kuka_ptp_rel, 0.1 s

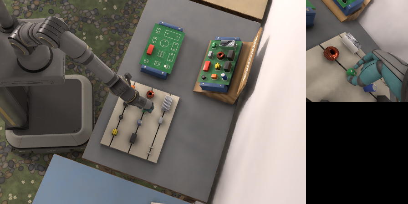R joints 34 32 3 104 28 8 -35, 510 -239 19, 0 0 -100, 92 -39 0, 13, tips 13 21 104, 13 57 105, 6 37 62. Torso joints 497. Base. Camera 437 -818 1687, 6 34 -94, 100 -6 4

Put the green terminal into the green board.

GRIP(11.1)
SET_thumb({thumb_x -0.1, thumb_y -6.2, thumb_z 1.2})
SET_index({index_x -0.2, index_y 4.6, index_z 1.3})
SET_middle({middle_x 0.0, middle_y -0.2, middle_z 1.3})
